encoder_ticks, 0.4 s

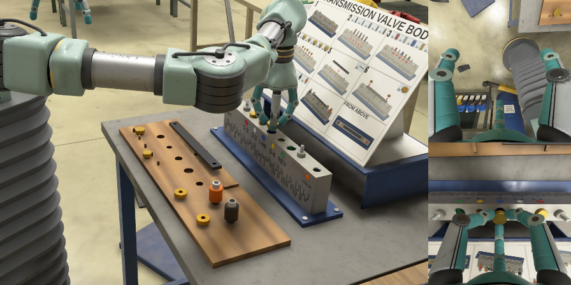R joints 82 60 -71 75 -141 125 118, 527 -480 128, 0 0 -100, 84 54 0, 22, tips 0 -18 146, 16 10 146, -17 9 146. L joints 113 30 -87 105 -109 121 -54, 439 109 281, 0 0 -100, 0 -100 0, 142, tips 0 82 147, 71 -41 147, -71 -41 147. Torso joints 377. Base. Camera -411 -1007 644, 71 52 -48, 61 -79 4
2978,2727,1241,2905,444,3466,3394,22,0,-18,146,16,10,146,-17,9,146,3329,2386,1053,3243,808,3425,1432,142,0,82,147,71,-41,147,-71,-41,147,377,0,0,2048

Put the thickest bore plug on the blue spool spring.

2963,2726,1247,2904,447,3452,3401,21,0,-20,146,17,10,146,-18,9,146,3329,2386,1053,3243,808,3425,1432,142,0,82,147,71,-41,147,-71,-41,147,377,0,0,2048
